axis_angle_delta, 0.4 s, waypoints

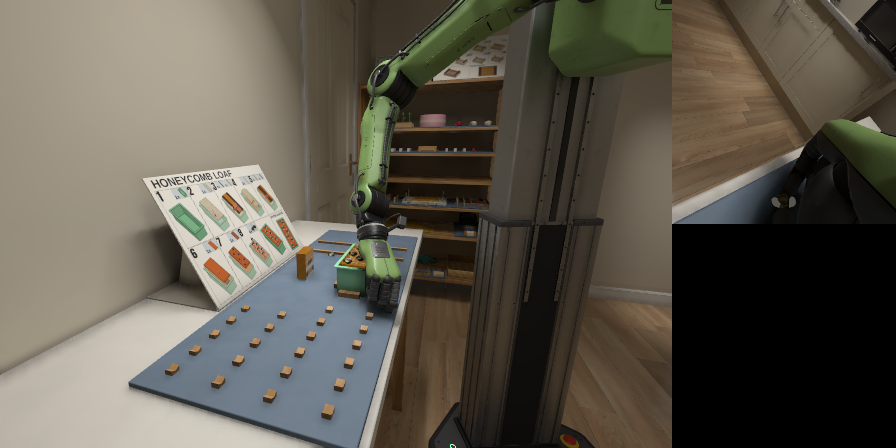R 104 -453 5, 2 -11 -99, 99 16 1, 6, tips 17 32 106, 18 61 108, 7 44 71, -10 40 62. Base. Camera 676 -566 330, -97 4 -25, 4 100 -1

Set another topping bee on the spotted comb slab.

position: 0.0 -0.1 1.3; rotation: 0.83 0.55 -0.10 2.6; gripper: 0.2; thumb: 0.0 0.2 -0.1; index: 0.0 -0.3 -0.1; middle: 0.0 0.0 -0.2; ring: 0.0 0.1 -0.1
base: 0.0 0.0 0.0
